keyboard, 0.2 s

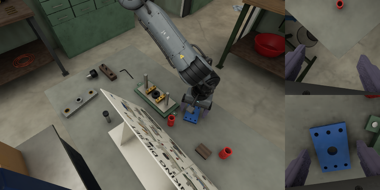R 194 604 366, 0 100 0, -91 0 41, 84. L 403 319 161, -14 99 -8, 27 11 96, 94. Base. Camera 627, -4 79 61, 100 5 0

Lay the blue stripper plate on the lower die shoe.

R> f7
